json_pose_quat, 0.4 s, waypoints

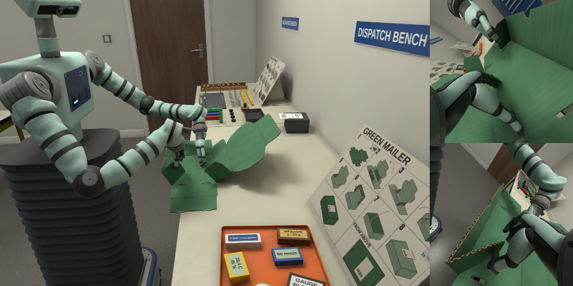R 423 -65 56, -1 0 -100, 17 99 0, 29, tips 13 11 90, 13 68 92, 5 37 62. L 504 60 11, 6 -5 -100, -10 99 -6, 81, tips 13 13 101, 18 -89 104, 3 -90 105. Base. Camera 562 -1056 585, 0 91 -41, 100 -2 -5
{"right": {"position": [0.423, -0.065, 0.056], "rotation": [0.007, -0.083, -0.997, 0.001], "gripper": 0.029, "thumb": [0.013, 0.011, 0.090], "index": [0.013, 0.068, 0.092], "middle": [0.005, 0.037, 0.062]}, "left": {"position": [0.504, 0.060, 0.011], "rotation": [0.030, -0.051, 0.998, -0.026], "gripper": 0.081, "thumb": [0.013, 0.013, 0.101], "index": [0.018, -0.089, 0.104], "middle": [0.003, -0.090, 0.105]}, "base": [0.000, 0.000, 0.000]}

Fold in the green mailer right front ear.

{"right": {"position": [0.429, -0.077, 0.064], "rotation": [0.008, -0.092, -0.996, 0.000], "gripper": 0.028, "index": [0.013, 0.067, 0.092], "middle": [0.006, 0.037, 0.063]}, "left": {"position": [0.502, 0.062, -0.001], "rotation": [0.024, -0.045, 0.999, -0.015], "thumb": [0.013, 0.014, 0.101], "middle": [0.006, -0.088, 0.107]}}
